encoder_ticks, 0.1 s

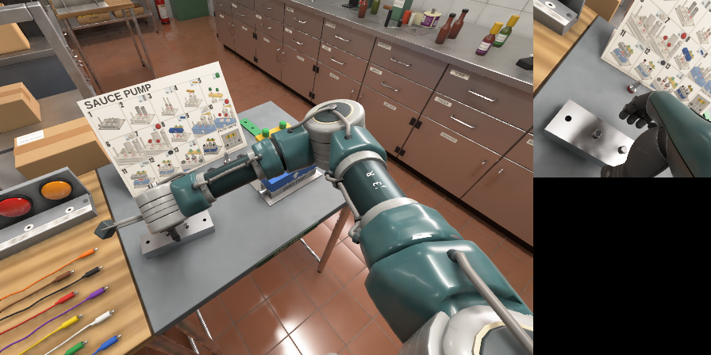R joints 82 21 -104 107 40 -75 95, 513 62 922, -1 1 -100, 100 5 -1, 69, tips 15 5 124, 21 88 125, 4 89 125, -12 89 121, -28 91 109. Torso joints 749. Base. Head -23 49. Camera 126 -33 1468, 61 -26 -75, -39 -92 0
2984,2288,863,3265,2506,1189,3130,69,15,5,124,21,88,125,4,89,125,-12,89,121,-28,91,109,749,0,0,2048,1787,2602

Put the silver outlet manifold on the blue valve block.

2959,2285,853,3246,2478,1205,3134,66,15,6,124,21,87,125,4,88,125,-12,88,121,-28,90,109,749,0,0,2048,1786,2601
